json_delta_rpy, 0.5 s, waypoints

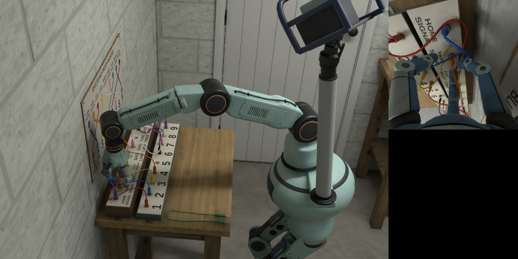R 631 185 100, 0 -10 -99, 76 -64 7, 32, tips 0 -42 147, 13 8 146, -13 8 146. Base. Camera 253 1469 1239, 7 -82 -57, -100 -9 2

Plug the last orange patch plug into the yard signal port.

{"arm": {"position": {"x": -0.6, "y": 0.6, "z": 76.0}, "rotation": {"roll": -0.4, "pitch": 0.3, "yaw": 0.0}, "grip": 0.24, "thumb": {"thumb_x": 0.0, "thumb_y": -3.2, "thumb_z": 0.1}, "index": {"index_x": 0.8, "index_y": 0.6, "index_z": 0.2}, "middle": {"middle_x": -0.3, "middle_y": 0.8, "middle_z": 0.0}}, "base": {"forward": 0.1, "left": 0.0, "turn_left": 0.0}}
